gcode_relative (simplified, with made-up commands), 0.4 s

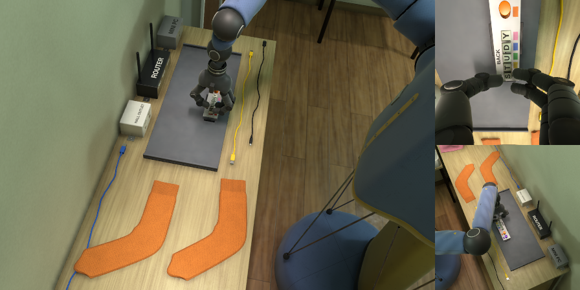R 693 14 51, 3 1 -100, -98 -19 -3, 14, tips 0 -19 158, 15 18 160, -15 17 160. Camera 314 925 1098, 22 -58 -79, -89 -44 8

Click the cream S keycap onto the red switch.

G91 G1 X7.7 Y-63.0 Z43.1 A3.0 B-8.4 C-0.2 S54.9
M100 (thumb) 0.0 -19.8 7.0
M100 (index) 0.0 25.6 12.0
M100 (middle) 0.0 26.0 12.8
